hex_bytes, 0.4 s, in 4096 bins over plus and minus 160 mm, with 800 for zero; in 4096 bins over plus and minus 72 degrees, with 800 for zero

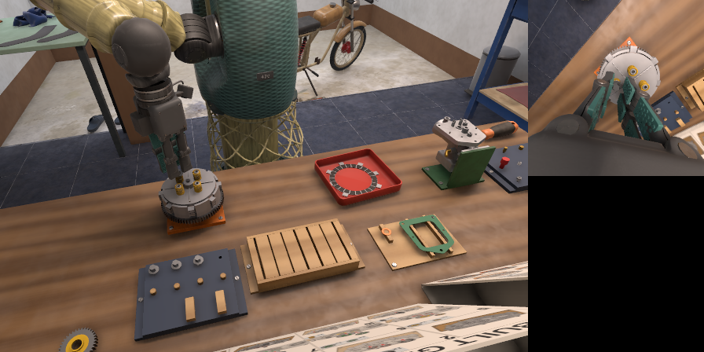R -196 409 526, 0 100 1, 69 0 -72, 18. Base. Camera 529, -3 65 76, 100 4 0

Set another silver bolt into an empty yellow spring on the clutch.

77C91674F80480246BBFF800800800
